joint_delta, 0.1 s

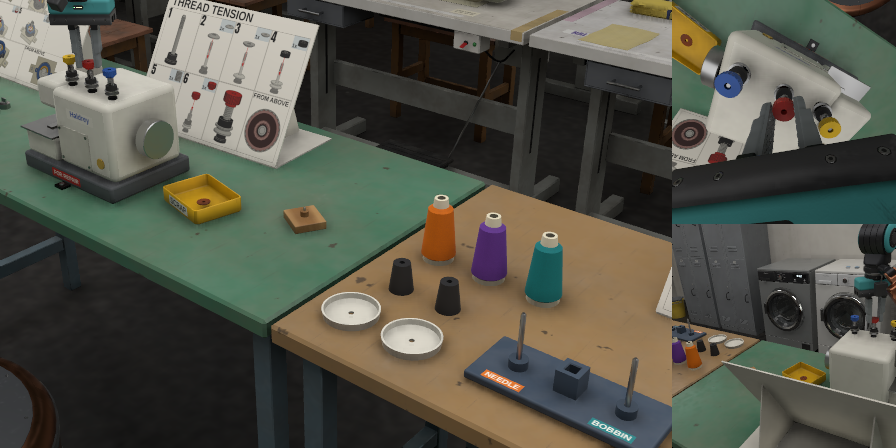R joints 28 -14 104 0 90 -51, 454 -208 251, 0 0 -100, -39 92 0, 22. Camera -930 -1293 819, 81 34 -47, 39 -92 0

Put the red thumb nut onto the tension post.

R500500500501501830478
